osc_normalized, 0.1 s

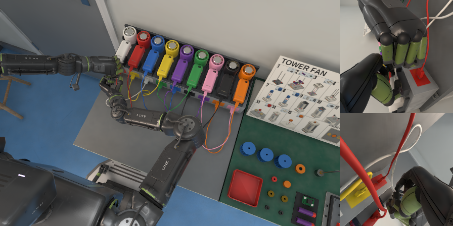R 539 104 84, 99 16 0, -14 89 -44, 0, tips 18 40 106, 19 50 108, 7 45 63, -10 43 56, -22 42 51. L 582 112 96, 78 -8 -62, 7 100 -4, 2, tips 19 -34 106, 19 -58 108, 7 -45 62, -10 -43 56, -22 -41 51. Base. Camera 174 -274 951, 30 10 -95, 34 -94 1

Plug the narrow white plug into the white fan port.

[-0.001, 0.002, 0.000, 0.000, 0.000, 0.000, 1.00, 0.000, 0.000, 0.000, 0.000, 0.000, 0.000, 0.000, 0.000, 0.000, 0.000, 0.000, 0.000, 0.000, 0.000, 0.000, 0.005, 0.003, -0.001, 0.018, -0.002, 0.002, 1.00, 0.000, 0.000, 0.000, 0.000, 0.000, 0.000, 0.000, 0.000, 0.000, 0.000, 0.000, 0.000, 0.000, 0.000, 0.000, 0.000, 0.000, 0.000]
